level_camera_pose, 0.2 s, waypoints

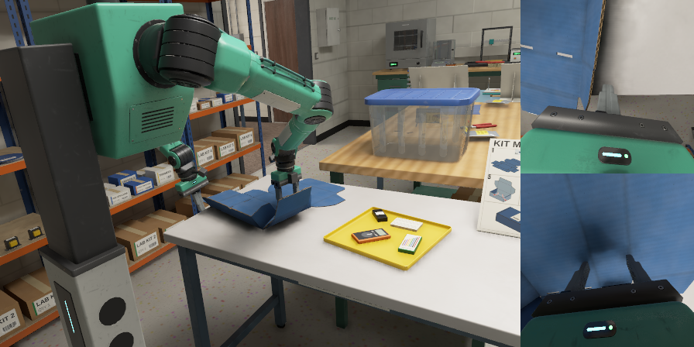R 51 565 1368, 0 100 -1, 77 0 63, 70. L -275 565 1373, 22 98 1, -75 17 -64, 0. Base. Camera 590, -3 31 95, 100 9 0
R513641592500600499577500563070 L431641593522598501425517436000 B500500500

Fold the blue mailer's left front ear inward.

R513644592500600500577500564070 L431642594521598501425517436001
